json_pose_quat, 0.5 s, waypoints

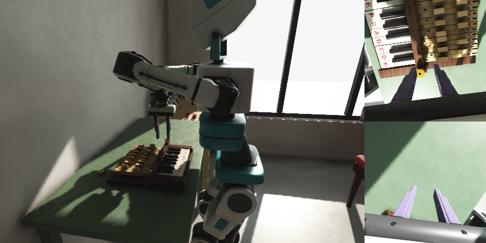R 401 -253 151, 0 0 -100, -96 -29 0, 44. L 331 -21 105, 0 0 -100, 100 3 0, 44. Base. Camera 48 871 525, 19 -92 -34, -98 -20 -1
{"right": {"position": [0.401, -0.253, 0.151], "rotation": [0.001, 0.804, -0.595, 0.002], "gripper": 0.044}, "left": {"position": [0.331, -0.021, 0.105], "rotation": [0.000, -0.698, -0.716, 0.000], "gripper": 0.044}, "base": [0.000, 0.000, 0.000]}

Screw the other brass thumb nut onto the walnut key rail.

{"right": {"position": [0.362, -0.155, 0.151], "rotation": [0.001, 0.941, -0.337, -0.001]}, "left": {"position": [0.469, 0.112, 0.117], "rotation": [0.001, -0.698, -0.716, 0.001]}}
